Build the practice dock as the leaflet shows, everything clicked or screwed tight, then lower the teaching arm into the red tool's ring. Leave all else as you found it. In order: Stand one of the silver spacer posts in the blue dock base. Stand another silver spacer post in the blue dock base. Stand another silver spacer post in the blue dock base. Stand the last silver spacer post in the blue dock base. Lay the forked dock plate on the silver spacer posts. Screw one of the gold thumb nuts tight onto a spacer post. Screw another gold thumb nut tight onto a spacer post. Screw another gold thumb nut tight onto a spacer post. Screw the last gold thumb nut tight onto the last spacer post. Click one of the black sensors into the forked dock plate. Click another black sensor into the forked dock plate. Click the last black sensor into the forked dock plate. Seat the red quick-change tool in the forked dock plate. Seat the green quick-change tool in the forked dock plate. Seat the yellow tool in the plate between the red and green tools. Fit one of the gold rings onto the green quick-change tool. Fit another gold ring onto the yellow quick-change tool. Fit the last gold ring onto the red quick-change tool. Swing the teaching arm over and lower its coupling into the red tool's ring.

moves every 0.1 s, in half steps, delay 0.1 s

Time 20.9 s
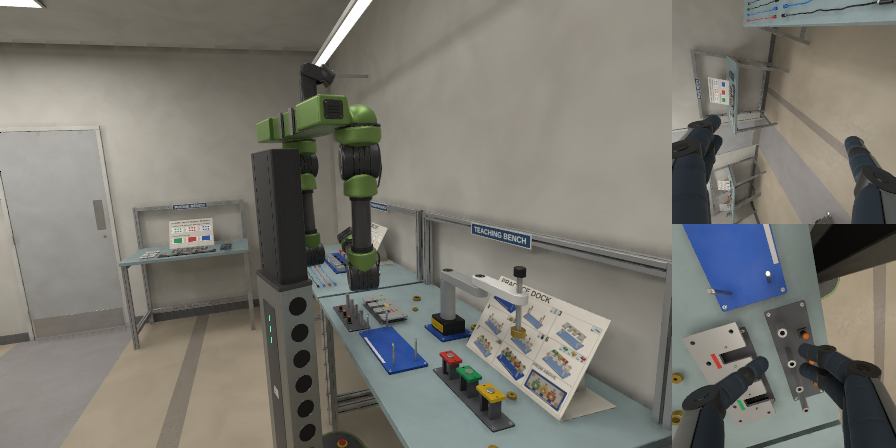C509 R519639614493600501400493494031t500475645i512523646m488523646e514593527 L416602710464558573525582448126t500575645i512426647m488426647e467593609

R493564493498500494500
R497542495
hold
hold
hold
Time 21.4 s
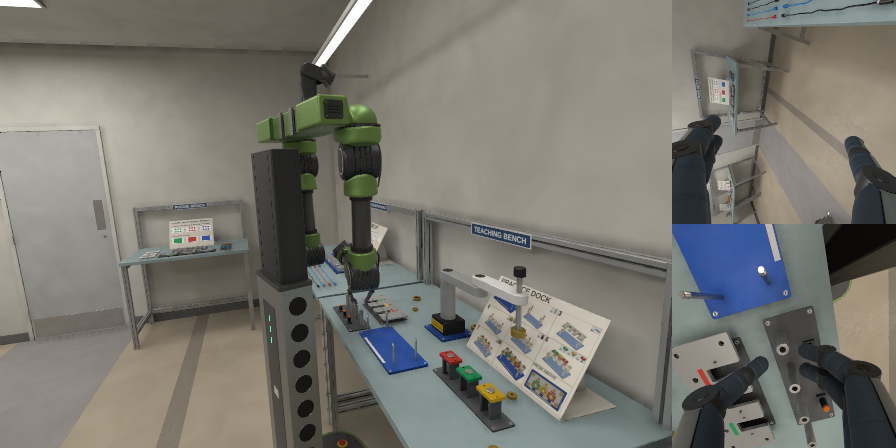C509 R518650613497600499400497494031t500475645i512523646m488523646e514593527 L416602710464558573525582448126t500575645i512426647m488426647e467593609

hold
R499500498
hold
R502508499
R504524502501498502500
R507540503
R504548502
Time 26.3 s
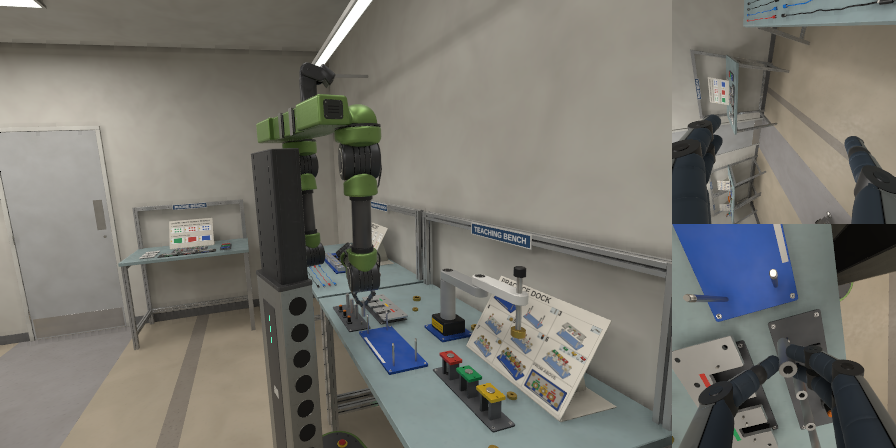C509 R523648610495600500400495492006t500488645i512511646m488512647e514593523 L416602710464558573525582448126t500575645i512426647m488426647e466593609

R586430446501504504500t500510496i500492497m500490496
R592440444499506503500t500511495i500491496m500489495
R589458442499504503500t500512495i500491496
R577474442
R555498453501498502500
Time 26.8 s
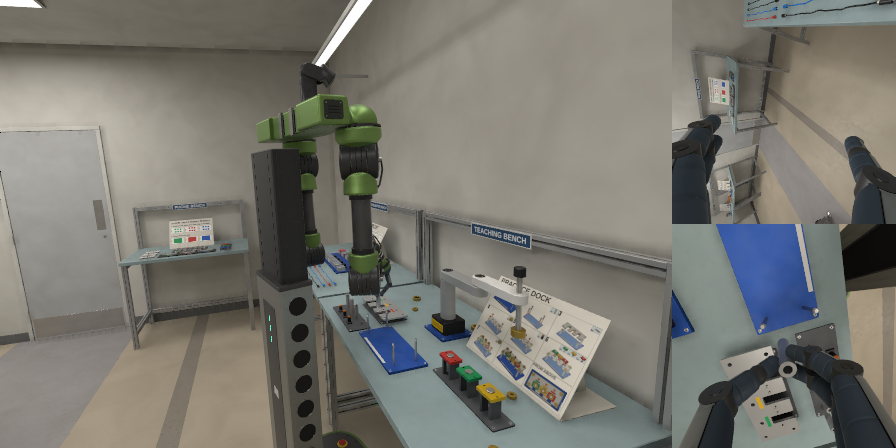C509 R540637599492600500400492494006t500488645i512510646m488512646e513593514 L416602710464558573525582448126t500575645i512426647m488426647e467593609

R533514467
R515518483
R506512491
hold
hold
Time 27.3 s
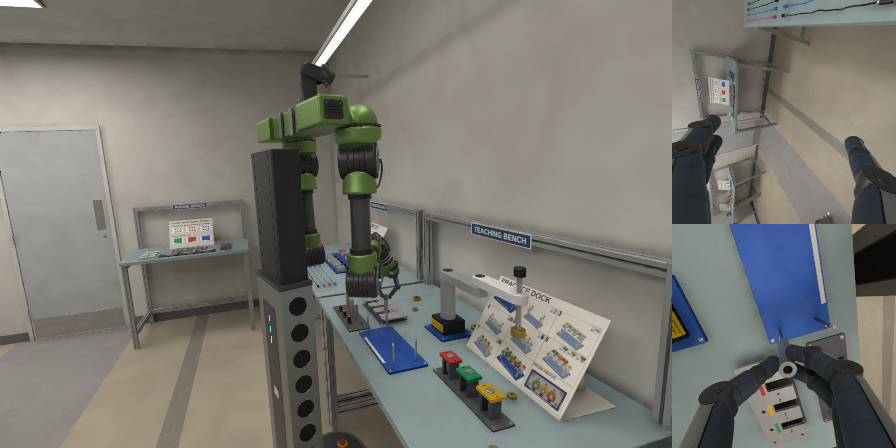C509 R544639595491600501401491493006t500488645i512510646m488512646e512593510 L416602709464558573525582448126t500575645i512426647m488426647e467593609

R499500498
hold
R499500498
R499502498
R501506497
R501510497
R501514497
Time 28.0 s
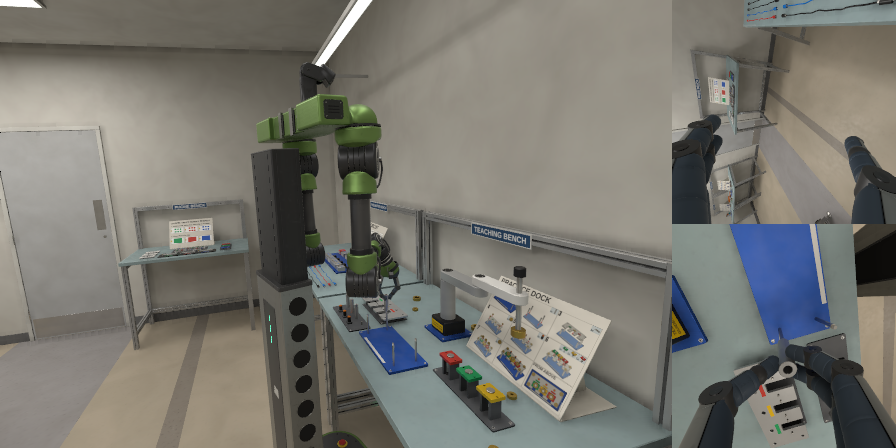C509 R544640595492600501401492493006t500488645i512510646m488512646e512593510 L416602709464558573525582448126t500575645i512426647m488426647e467593609

R499516498
R499514498
hold
hold
hold
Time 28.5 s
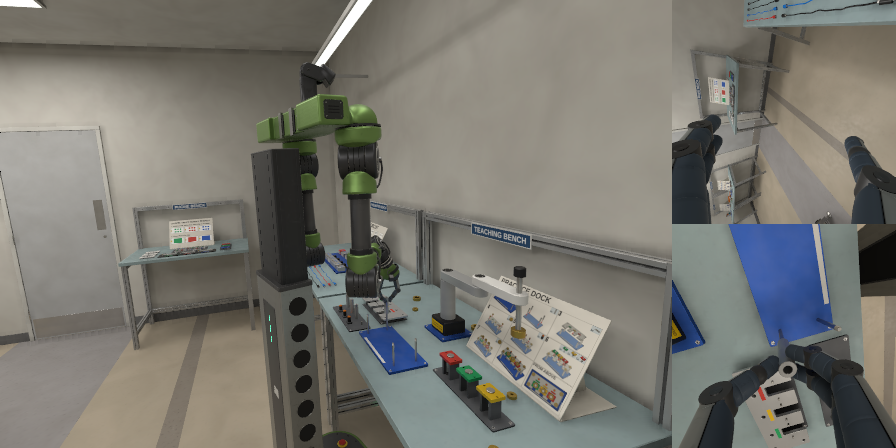C509 R544642595492600501401492493006t500488645i512510646m488512646e512593510 L416602709464558573525582448126t500575645i512426647m488426647e467593609

hold
R500528500499500498500
R498558501496500498500
R498590501
R497600499
R499586498
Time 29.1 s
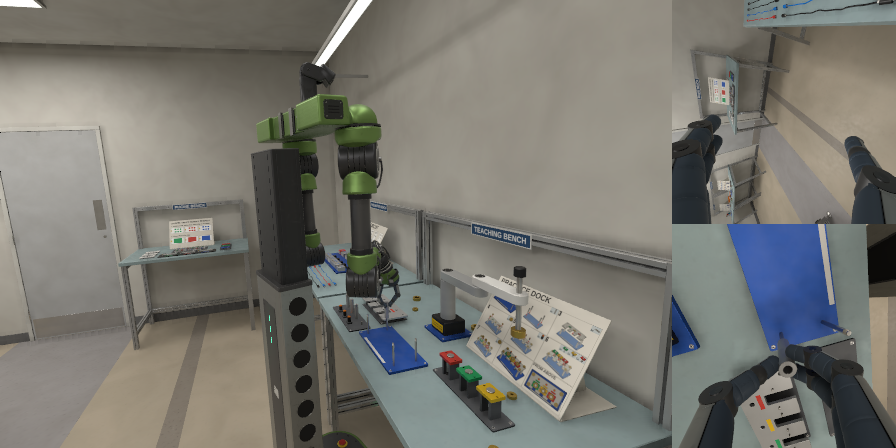C509 R544652595492600499401492493006t500488645i512510646m488512646e512593511 L416602709464558573525582448126t500575645i512426647m488426647e467593609

R499562498
R499534498502500499500
R499516498
Rt500509497i500492497m500491497
Rt500508497i500493497m500492497
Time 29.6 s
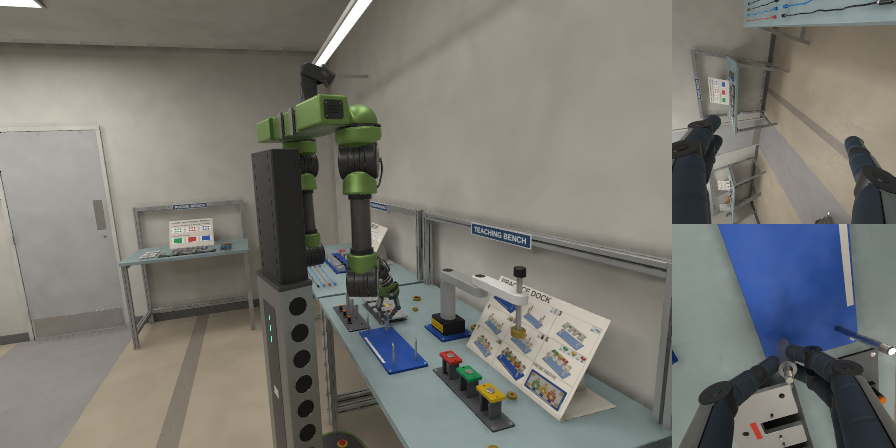C509 R544662595493600499400493494006t500488644i512510646m488512646e512593511 L416602709464558573525582448126t500575645i512426647m488426647e467593609

Rt500509497i500492497m500491497
Rt500511496m500490496
Rt500505498i500496498m500495498
R499502498t500499500i500499500m500500501
R499500498t500498500i500501500m500502500
Rt500497500i500503500m500503500
R499484498t500497500i500504500m500504500
R499456498t500492500i500510500m500508500
R492434513t500491500i500511500m500509500
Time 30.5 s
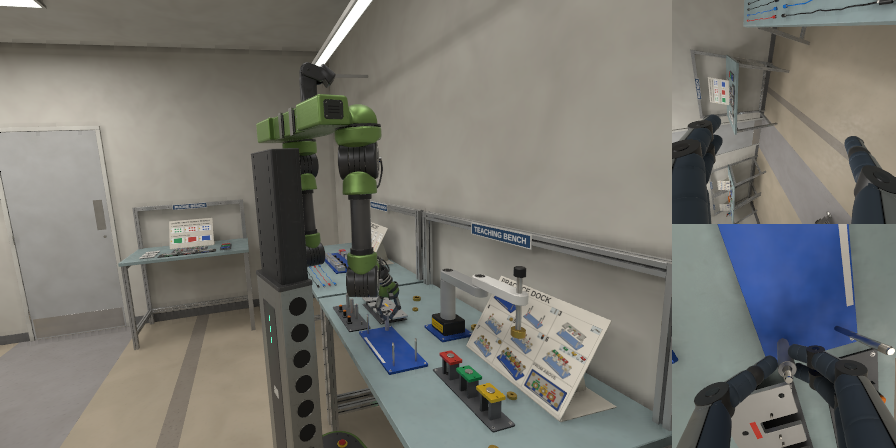C509 R544660595493600499400493493016t500483645i512515646m488517647e512593511 L416602709464558573525582448126t500575645i512426647m488426647e467593609

R477432537500498500500
R457444568501496497500
R436460595
R419476609501496497500t500499501i500501501 L500500500
R407490615501498497500
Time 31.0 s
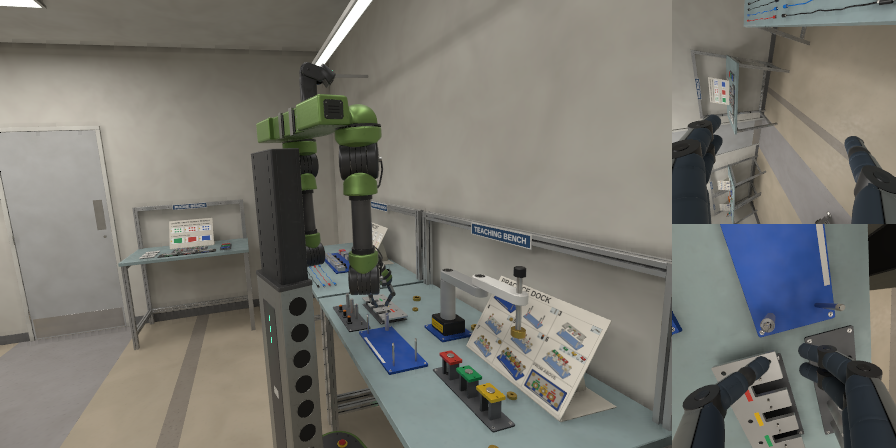C509 R536649609495600499401495492031t500475645i512524646m488524647e515594521 L416602709464558573525582448126t500575645i512426647m488426647e467593609

R399506611501500497500
R396520603501502497500
R408534585
R428546561502502499500
R454554536
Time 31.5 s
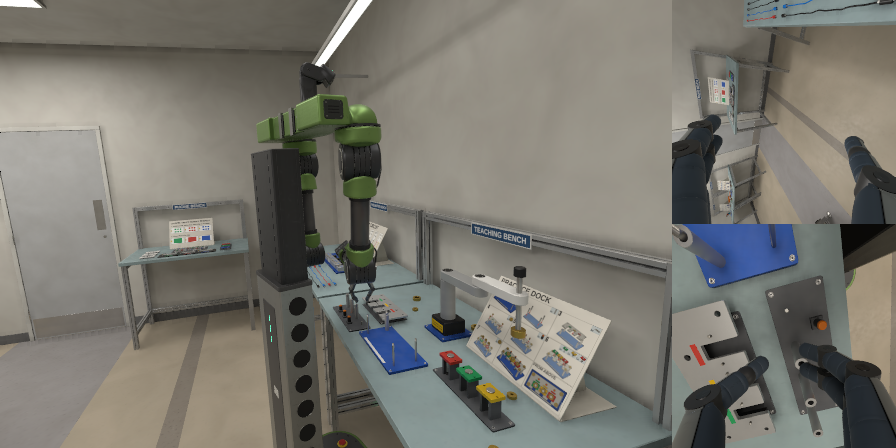C509 R517654629497600499400497492032t500475646i512524647m488524647e512591542 L416602710464558573525582448126t500575645i512426647m488426647e466593609

R476560514503502501500
R491550504
R496532498
hold
hold
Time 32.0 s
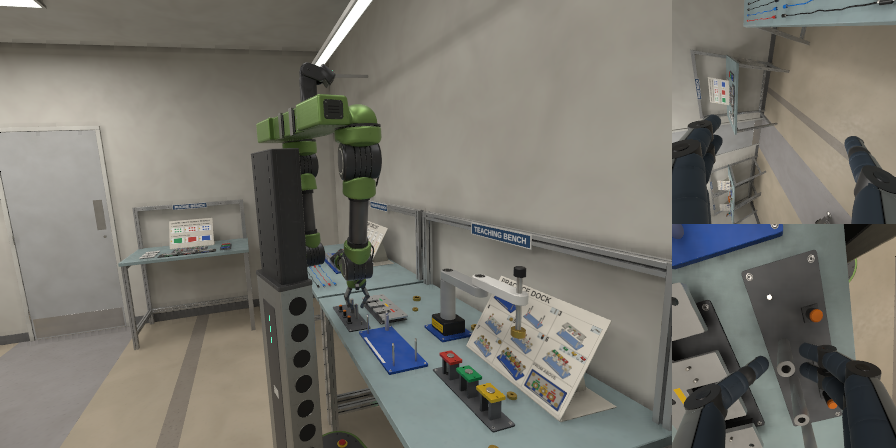C509 R514662631497600500400497493032t500475646i512524647m488524647e511590546 L416602710464558573525582448126t500575645i512426647m488426647e467593609

R501500497500500500500
hold
Rt500505500i500495500m500496500
Rt500506500i500494500m500495500
R502498499t500506500i500494500
Rt500506500i500494500m500495500
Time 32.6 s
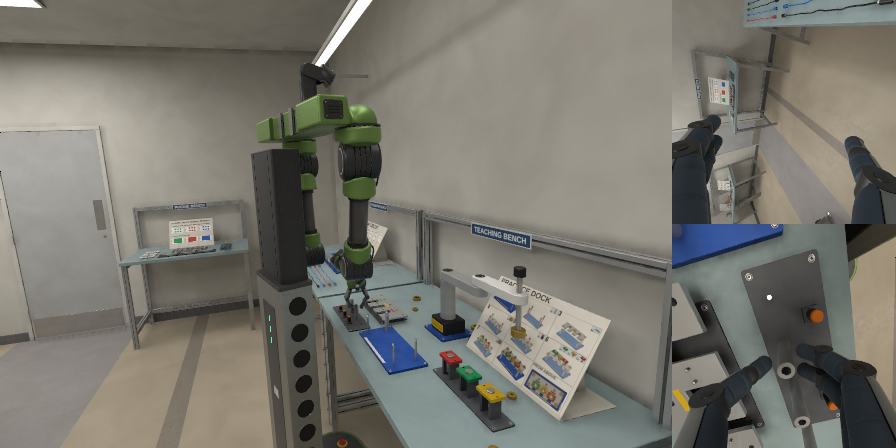C509 R514663631497600500400497493022t500480646i512519647m488520647e511590546 L416602710464558573525582448126t500575645i512426647m488426647e467593609

Rt500506500i500494500m500495500
R499498498t500506500i500494500m500495500
Rt500506500i500494500m500495500
Rt500506500i500494500m500495500
Rt500502499i500498499m500499500
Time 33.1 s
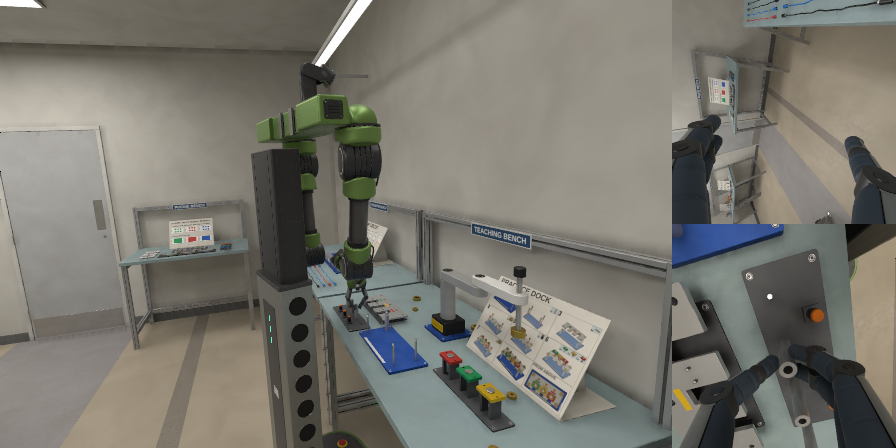C509 R514662631497600500400497493009t500487646i512512648m488514647e511590546 L416602710464558573525582448126t500575645i512426647m488426647e467593609

Rt500506497i500495498m500496498
Rt500511494i500492496m500492496
Rt500515493i500489495m500489495
Rt500513494i500489495
hold
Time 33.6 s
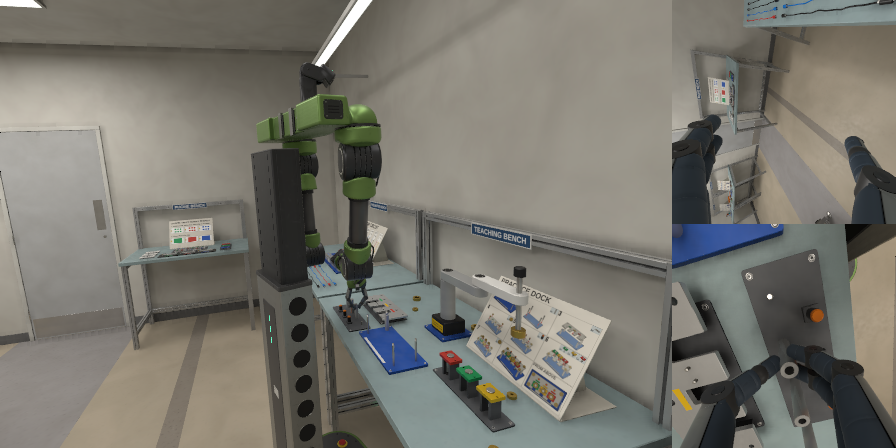C509 R514662631497600500400497493006t500489645i512511646m488513646e511590546 L416602710464558573525582448126t500575645i512426647m488426647e467593609

R501496497
R501484497
R501470497
R501458497
R501456497
R499466498
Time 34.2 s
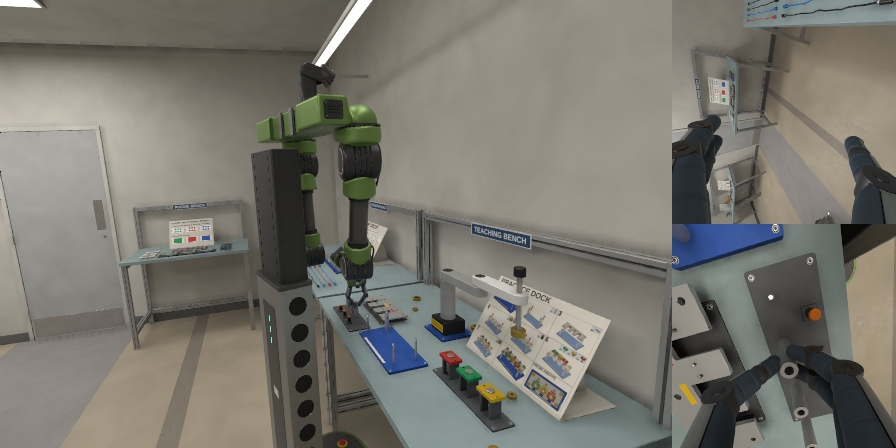C509 R514658631497600500400497493006t500489645i512511646m488513646e511590545 L416602710464558573525582448126t500575645i512426647m488426647e467593609

hold
hold
hold
hold
R516484460500506500500
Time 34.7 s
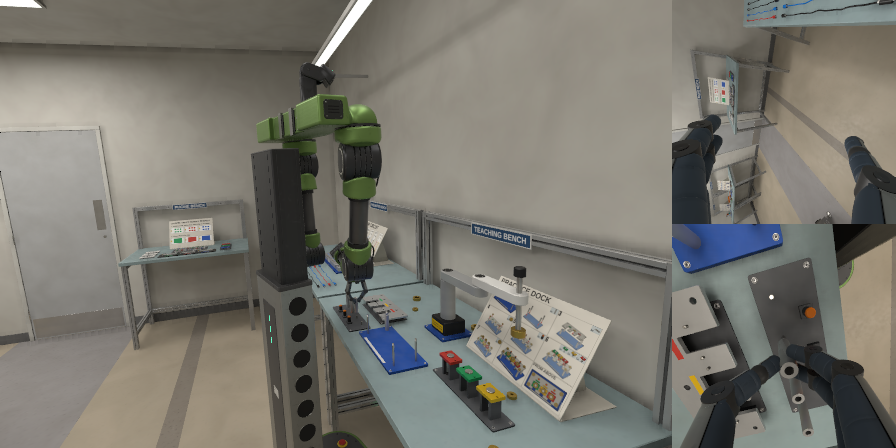C509 R514655631497600500400497493006t500489645i512511646m488513646e511590545 L416602710464558573525582448126t500575645i512426647m488426647e467593609

R535468423499512503500
R552460389499516503500
R561458376499516503500
R564462371501514502500
R564466371500512500500
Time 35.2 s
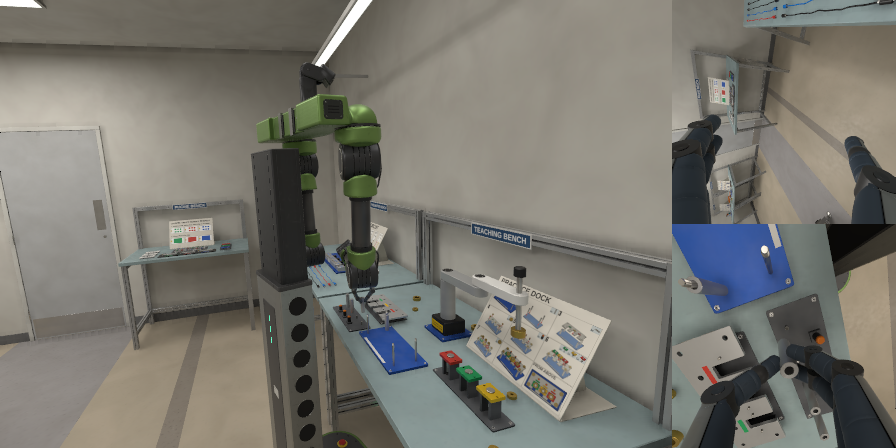C509 R523648612495600501400495502006t500489645i512511646m488513646e514593526 L416602709464558573525582448126t500575645i512426647m488426647e467593609

R564470371500512500500
R565472373498510501500
R567476372499510503500
R567478372499510503500
R566480370
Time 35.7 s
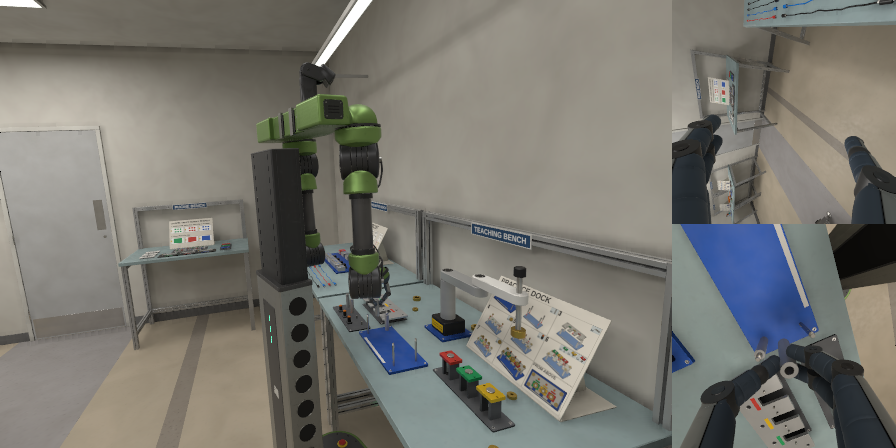C509 R537643587493600501401493509006t500489645i512511646m488513646e512592502 L416602710464558573525582448126t500575645i512426647m488426647e466593609

R565480368500508500500
R562482368500506500500
R562484368500508500500
R558486373500506500500
R554488378500506500500
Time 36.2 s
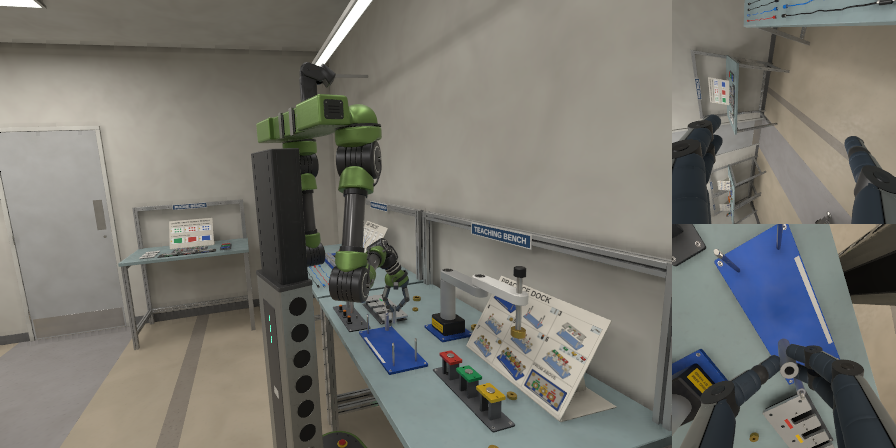C509 R549639561492600502401491514006t500489645i512511646m488513646e496585486 L416602709464558573525582448126t500575645i512426647m488426647e466593609

R547488385500506500500
R543488393
R539488398500504500500
R535492406499504498500
R526504424499504498500
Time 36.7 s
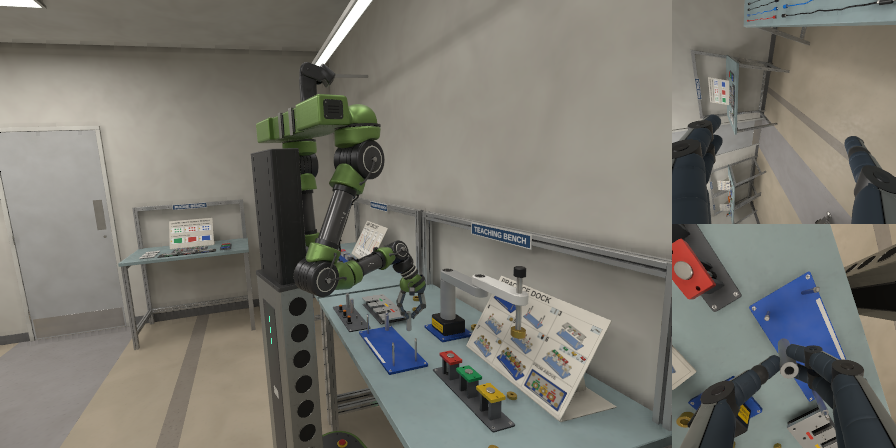C509 R558637539491600503402490517006t500489645i512511646m488513646e473580494 L416602709464558573525582448126t500575645i512426647m488426647e466593609

R515516448499504498500
R507516471
R504512485
hold
hold
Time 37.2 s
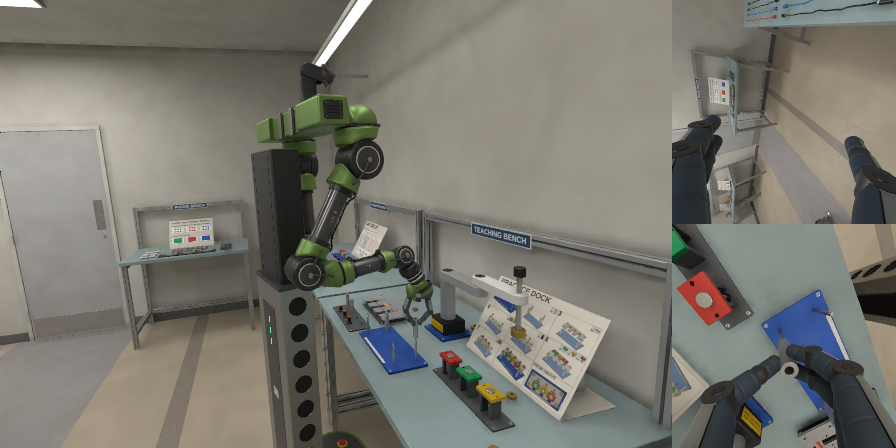C509 R560639532491600502402491519006t500489645i512511646m488513646e468579501 L416602709464558573525582448126t500575645i512426647m488426647e466593609

R500500500
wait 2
R498502501
R498506501
R498510501
R500512500
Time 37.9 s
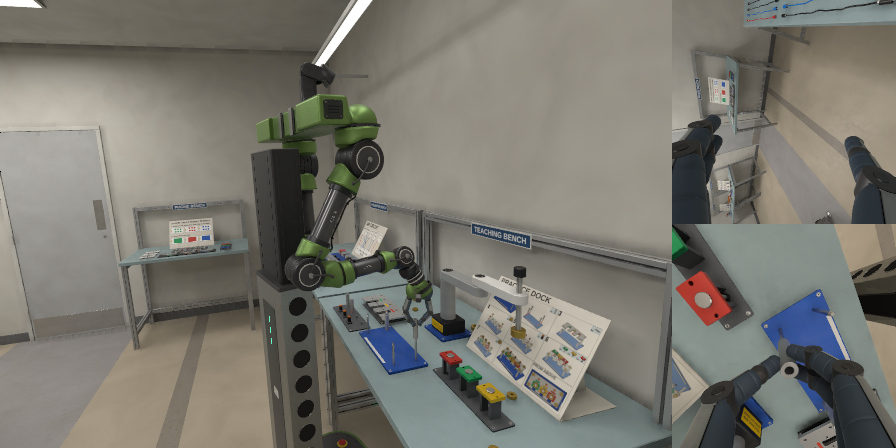C509 R560640533491600502402491519006t500489645i512511646m488513646e468579501 L416602709464558573525582448126t500575645i512426647m488426647e466593609

R502516499
R502514499
hold
hold
hold
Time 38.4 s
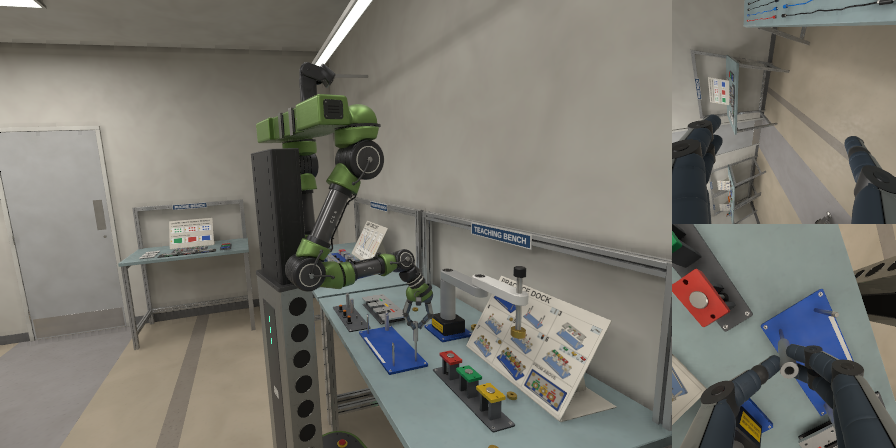C509 R560642533491600502402491519006t500489645i512511646m488513646e468579501 L416602709464558573525582448126t500575645i512426647m488426647e466593609

hold
R500528500
R499560498t500512495m500489495
R499590498
R499602498
R500588500
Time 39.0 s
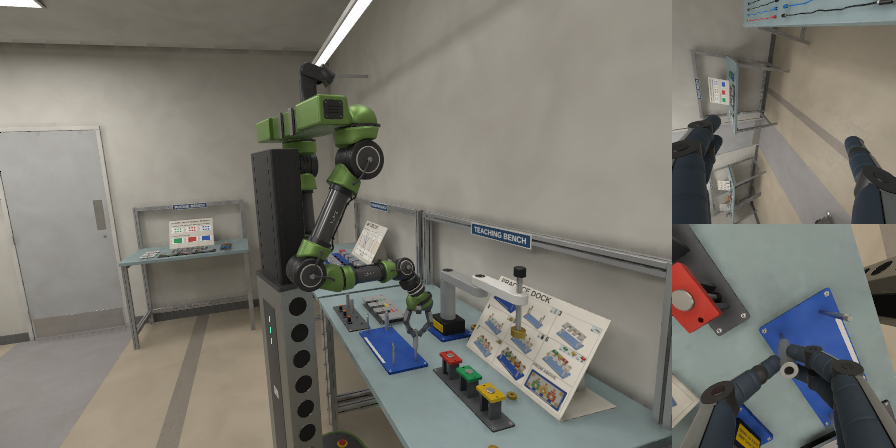C509 R560654533491600502402491519005t500489645i512511646m488513646e470580501 L416602709464558573525582448126t500575645i512426647m488426647e466593609

R500564500
R500534500
hold
hold
hold
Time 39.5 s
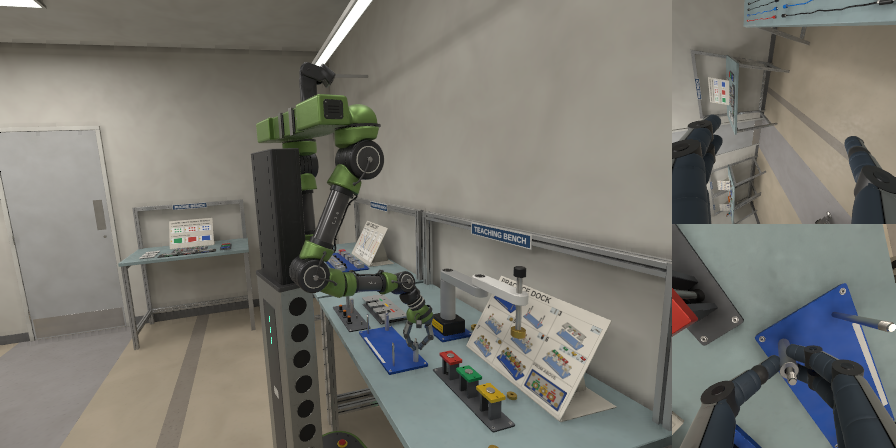C509 R560662533491600502402491519005t500489645i512511646m488513646e471581502 L416602709464558573525582448126t500575645i512426647m488426647e466593609

R500502500t500509497i500492497m500492497
Rt500503499i500497499m500497499
R500500500t500499500i500501500m500501500
Rt500498500i500502500m500502500
Rt500497500i500503500m500503500
Rt500496500i500504500m500504500
Rt500488500i500512500m500512500
Rm500509500
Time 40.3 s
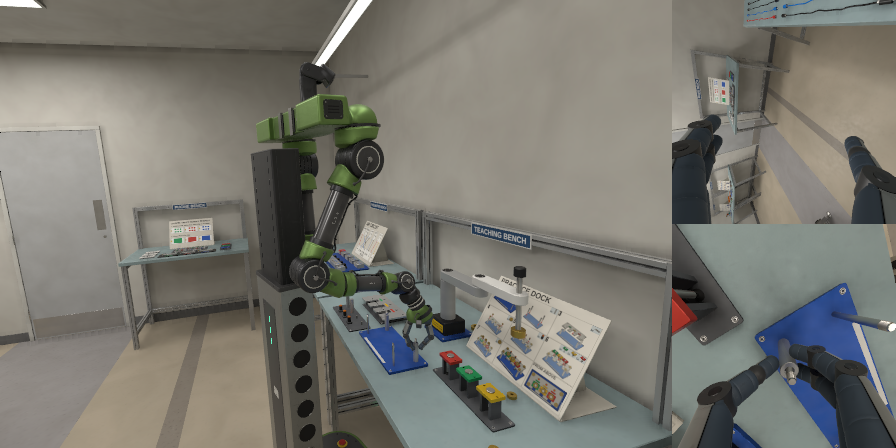C509 R560662533491600502402491519015t500485645i512515647m488517646e471581502 L416602709464558573525582448126t500575645i512426647m488426647e466593609

Ri500507500m500505500
hold
hold
hold
R500494500
R500470500m500500501
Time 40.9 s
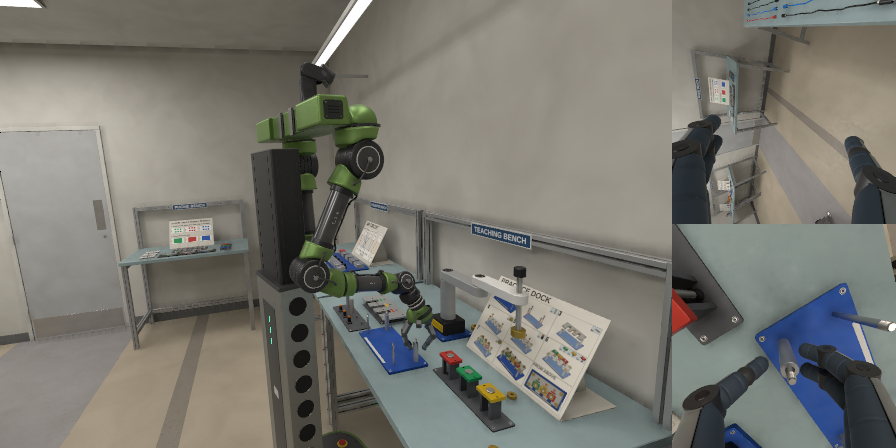C509 R560662533491600502402491519032t500475645i512524647m488524646e471581502 L416602709464558573525582448126t500575645i512426647m488426647e466593609

R501444504
R498432526500492500500
R497436556500484500500
R492446588499476498500
R488452613499470498500
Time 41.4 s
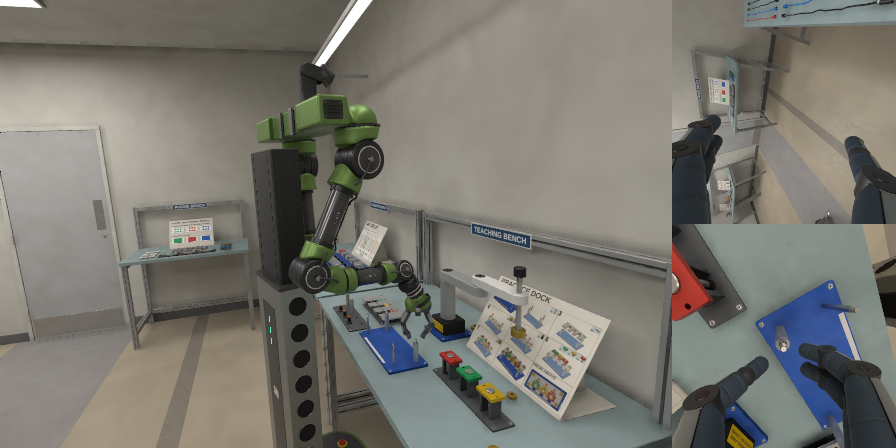C509 R559651540492600502401492513032t500475645i512524647m488525647e475581495 L416602709464558573525582448126t500575645i512426647m488426647e466593609

R476456628501466497500
R467460636502464499500
R456466637502466499500
R447470638500470500500
R437476635500474500500
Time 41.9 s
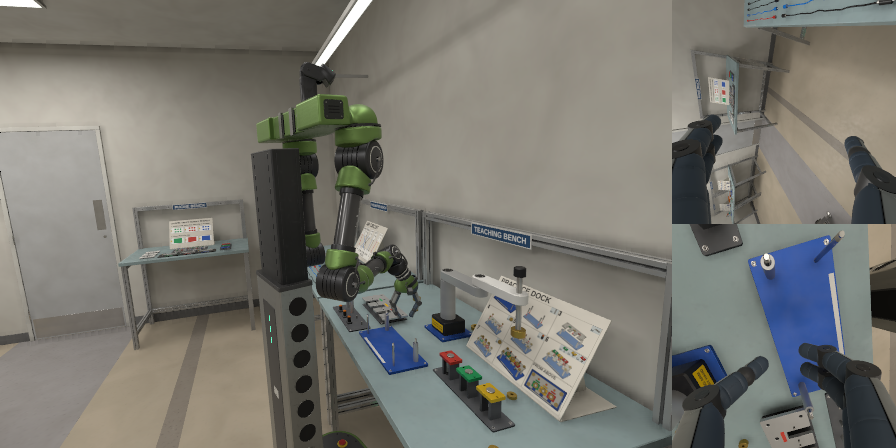C509 R553643566494600499401494490032t500475645i512524647m488524647e497586489 L416602709464558573525582448126t500575645i512426647m488426647e467593609

R432482634500476500500
R427490630503480501500
R424496630502486499500
R422504626
R419508626500496500500
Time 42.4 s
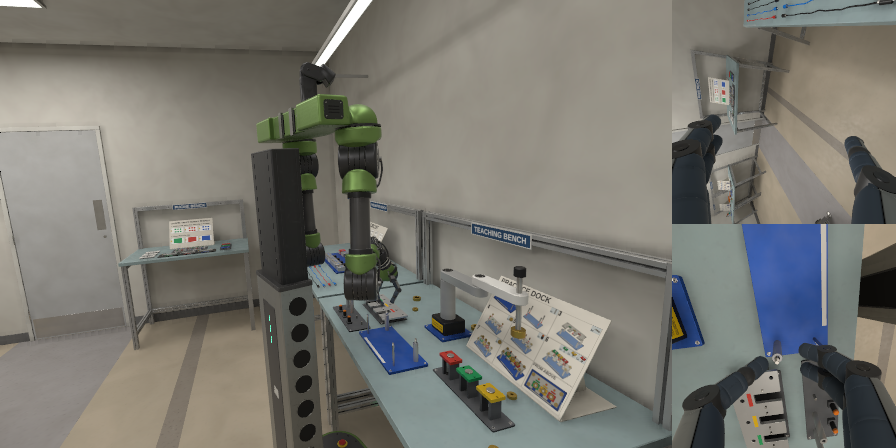C509 R539641592495600499403495477032t500475645i512524647m488524647e512592504 L416602709464558573525582448126t500575645i512426647m488426647e466593609

R419514626
R421518625500502500500
R423524625502506499500
R426528626502510499500
R429530626502514499500
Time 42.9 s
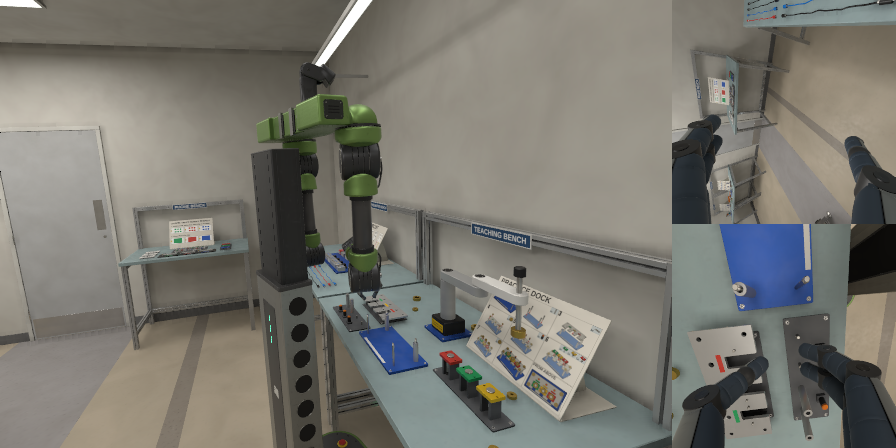C509 R524645618496600499402496479032t500475645i512524647m488524647e514593529 L416602710464558573525582448126t500575645i512426647m488426647e466593609

R433534626503516501500
R437538623503516501500
R445542618502518499500
R456544595500516500500
R469548572500512500500
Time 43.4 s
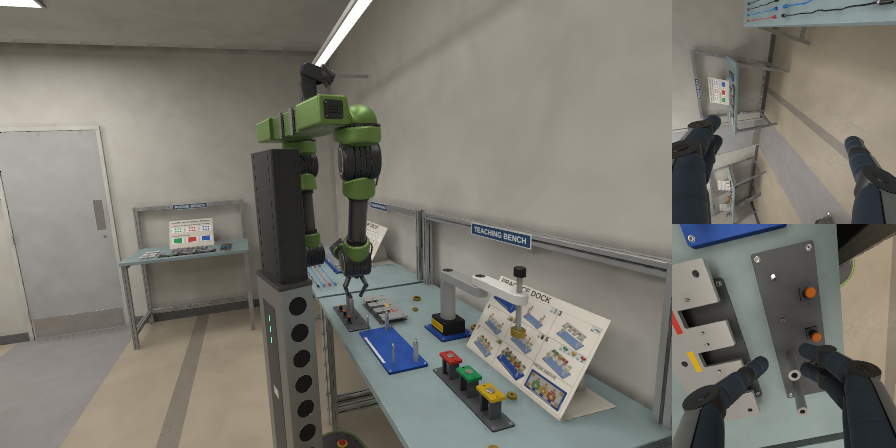C509 R512653643497600499401497490032t500475645i512524647m488524647e509586557 L416602710464558573525582448126t500575645i512426647m488426647e467593609

R483552538
R492552517
R498538501
hold
hold
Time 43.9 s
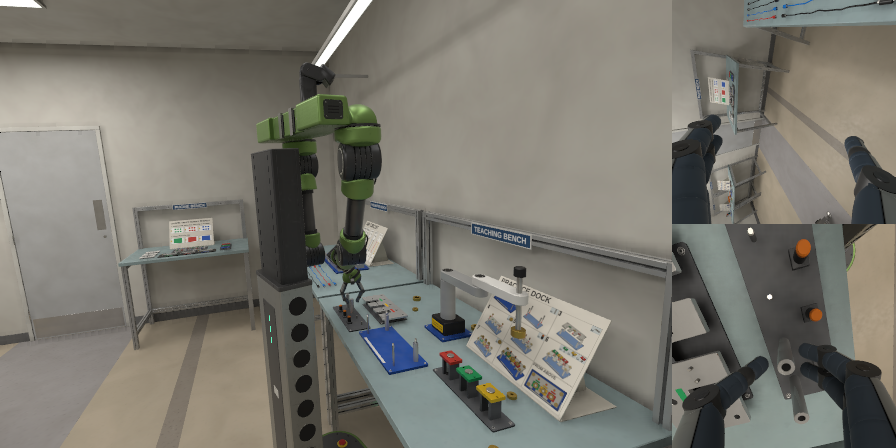C509 R510662648497600499400497493032t500475645i512524647m488524647e507582565 L416602710464558573525582448126t500575645i512426647m488426647e467593609

hold
R499500498
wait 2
R499498496t500505500i500495500m500494500
hold
Ri500495500m500494500
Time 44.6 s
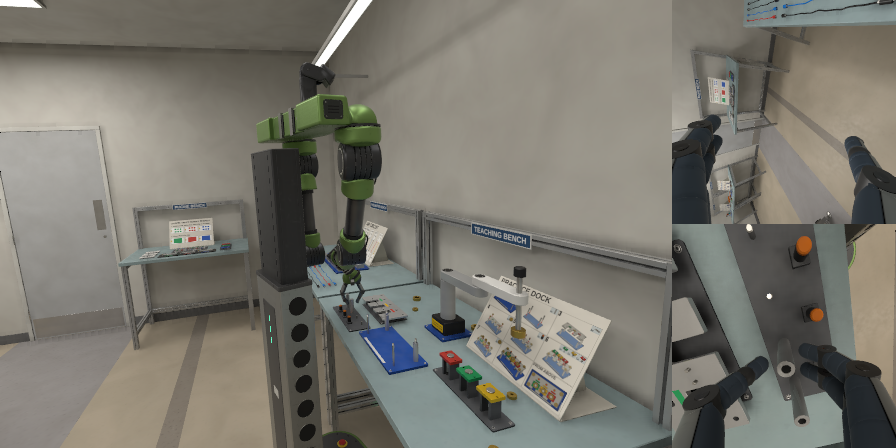C509 R510663648497600499400497493028t500477645i512522647m488522647e507582565 L416602710464558573525582448126t500575645i512426647m488426647e467593609

Rt500505500i500495500m500494500
Ri500495500m500494500
Rt500505500i500495500m500494500
R499498498503502501500t500505500i500495500m500494499
Rt500505500i500495500m500494499
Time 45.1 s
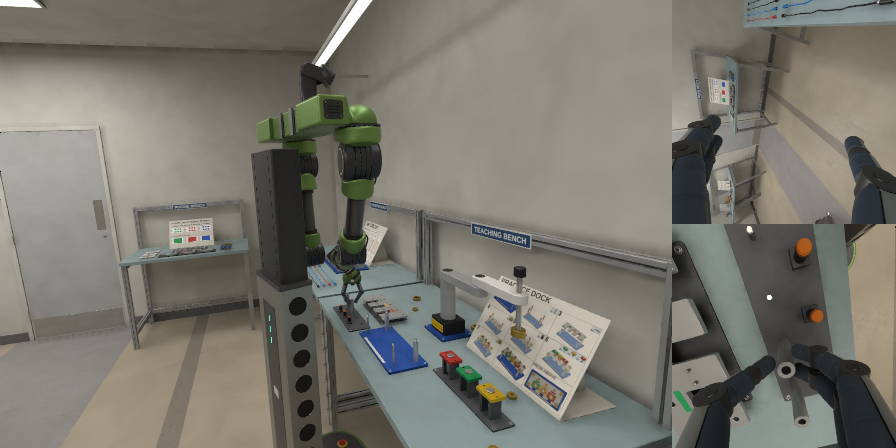C509 R510663648497600499400497493013t500484645i512515647m488513647e507582565 L416602710464558573525582448126t500575645i512426647m488426647e467593609

Rt500505500i500495500m500494500
R499498496500500500500t500499500i500495500m500499500
Rt500502499i500499499m500498499
R501496497t500507497i500496498m500494497
R499484498t500513495i500493497m500491496
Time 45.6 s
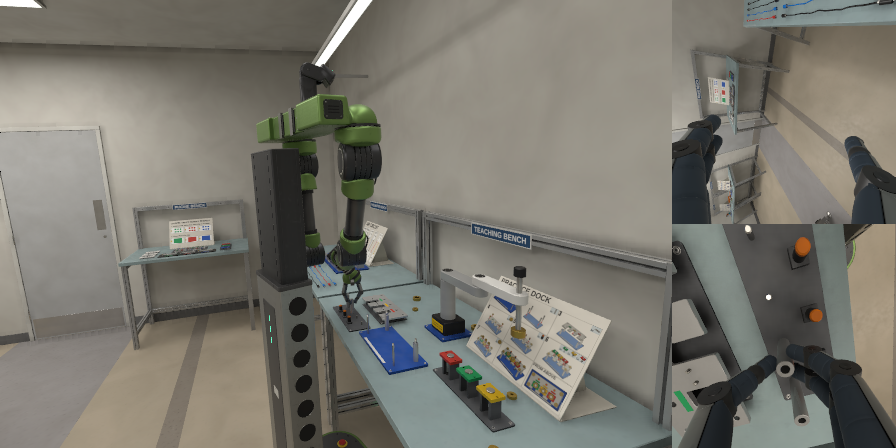C509 R510662648496600500400496494009t500485646i512511647m488511647e507582564 L416602710464558573525582448126t500575645i512426647m488426647e467593609

R499470498t500515493i500490496m500489495
R499458498t500514494m500488495
R501456497
R501466497t500508497i500493497m500491497
hold
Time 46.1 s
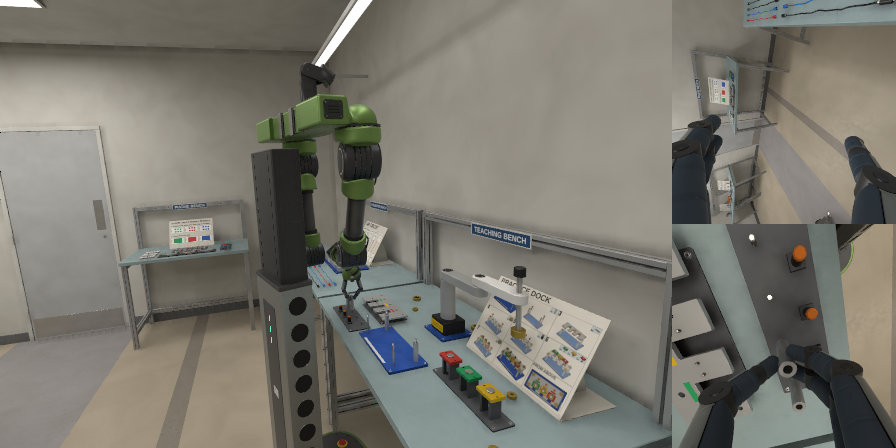C509 R510656648496600500400496494006t500488645i512511647m488511647e508583563 L416602710464558573525582448126t500575645i512426647m488426647e467593609

hold
Rm500491496
R499498498
hold
R502486482
